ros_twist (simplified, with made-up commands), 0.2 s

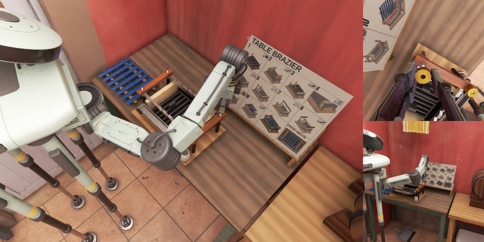R 695 -178 219, 0 -1 -100, -70 -72 0, 26. Base. Camera 281 -621 1022, 25 48 -84, 89 -46 0

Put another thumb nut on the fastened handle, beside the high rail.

twist: {linear: {x: -0.005, y: 0.001, z: -0.025}, angular: {x: 0.00, y: 0.00, z: 0.00}}
gripper: {position: 0.020}
cmd_vel: {linear: {x: 0.000, y: 0.000}, angular: {z: 0.00}}
